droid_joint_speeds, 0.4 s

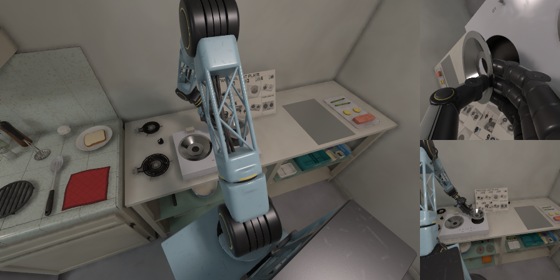R joints 15 37 2 108 -42 70 -31, 540 -287 166, -50 -51 -70, 50 49 -71, 0, tips 0 -11 175, 30 7 177, 0 9 177, -30 6 178. Torso joints 554. Camera 5 161 842, 54 -36 -76, -55 -83 0

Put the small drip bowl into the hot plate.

[0.04, 0.15, 0.03, 0.02, -0.06, -0.11, 0.12, 1.00, 0.000, 0.000, 0.000, 0.000, 0.000, 0.000, 0.000, 0.000, 0.000, 0.000, 0.000, 0.000, -0.002]
